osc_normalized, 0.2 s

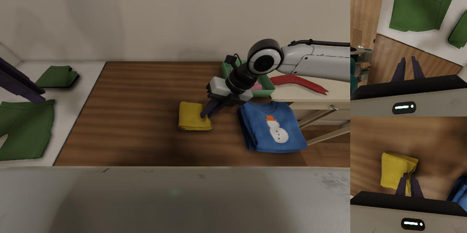R 395 -124 20, 0 30 -95, -1 -95 -30, 14. L 360 386 178, 4 0 -100, 87 50 4, 22. Base. Head 0 58. Camera 138 0 423, 53 0 -85, 0 -100 0

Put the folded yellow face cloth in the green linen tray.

[0.004, 0.016, 0.001, -0.005, -0.008, -0.002, 0.87, 0.000, 0.000, 0.000, 0.000, 0.000, 0.000, 0.65, 0.000, 0.000, 0.000, 0.000, 0.000]
